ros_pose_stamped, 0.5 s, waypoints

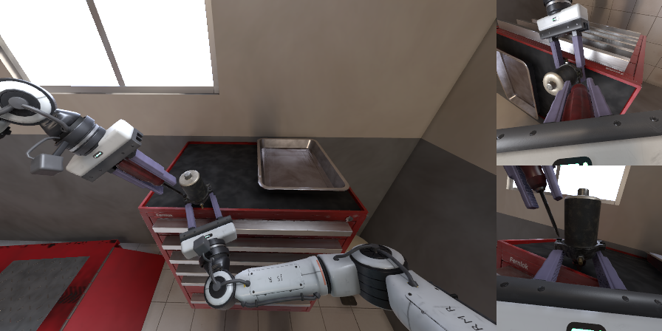R 530 162 31, 90 40 15, 39 -91 9, 55. L 481 225 111, 29 -44 -85, -26 81 -52, 32. Camera 158 2 389, 83 2 -56, 2 -100 0
right_pose: {position: {x: 0.5300, y: 0.1621, z: 0.0314}, orientation: {x: -0.630, y: -0.165, z: -0.749, w: 0.125}}
right_gripper: {position: 0.0552}
left_pose: {position: {x: 0.4811, y: 0.2254, z: 0.1110}, orientation: {x: -0.169, y: 0.946, z: -0.254, w: 0.108}}
left_gripper: {position: 0.0317}

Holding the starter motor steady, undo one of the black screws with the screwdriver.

right_pose: {position: {x: 0.5299, y: 0.1630, z: 0.0344}, orientation: {x: -0.629, y: -0.161, z: -0.749, w: 0.127}}
right_gripper: {position: 0.0447}
left_pose: {position: {x: 0.4821, y: 0.2236, z: 0.1012}, orientation: {x: -0.314, y: 0.911, z: -0.259, w: 0.069}}
left_gripper: {position: 0.0014}
